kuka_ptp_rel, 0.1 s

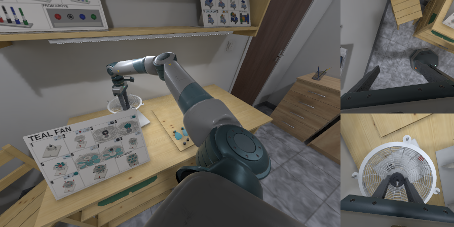R joints 101 41 -115 61 -74 78 163, 740 -437 120, 0 0 -100, -54 84 0, 51. L joints 14 116 5 111 121 -98 21, 378 533 385, 0 0 -100, 0 -100 0, 128. Torso joints 672. Base. Head -56 40. Camera 103 -69 607, 43 -63 -64, -83 -56 0

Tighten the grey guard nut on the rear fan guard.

R: GRIP(62.7)
